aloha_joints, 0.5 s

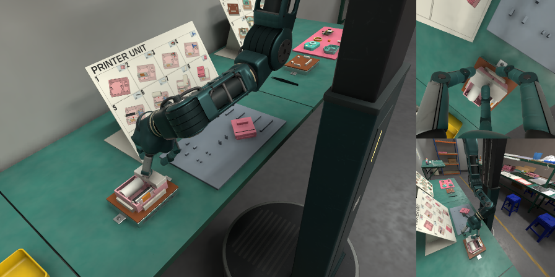R joints -87 10 77 -60 -85 -88, 246 359 77, 35 2 -94, -94 0 -35, 40, tips 0 -30 152, 26 15 152, -21 12 149. Torso joints 811. Base. Camera -254 681 590, 54 -58 -62, -77 -64 -7
[-1.513, 0.181, 1.339, -1.055, -1.481, -1.542, 0.27, 0.000, -0.030, 0.152, 0.026, 0.015, 0.152, -0.021, 0.012, 0.149, 0.811, 0.000, 0.000, 0.000]

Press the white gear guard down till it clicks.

[-1.513, 0.168, 1.405, -1.052, -1.519, -1.606, 0.52, 0.000, -0.045, 0.152, 0.039, 0.022, 0.152, -0.052, 0.030, 0.154, 0.811, 0.000, 0.000, 0.000]
